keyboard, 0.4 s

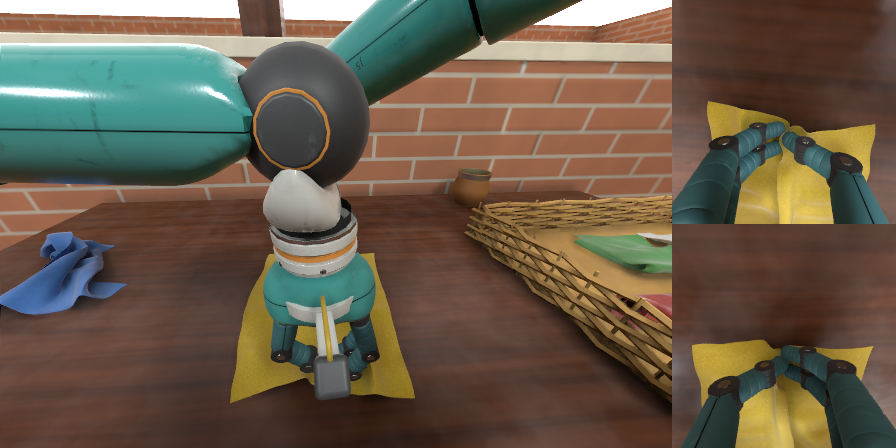R -31 245 339, 6 100 1, 99 -6 10, 0, tips 0 -4 142, 12 5 144, -12 6 145. L -9 245 138, 4 100 1, -99 4 -10, 0, tips 0 6 142, 12 -7 144, -12 -8 145. Base. Head 0 29. Camera 260, 0 48 88, 100 0 0

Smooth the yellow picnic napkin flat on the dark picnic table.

R> r6 s1 j1
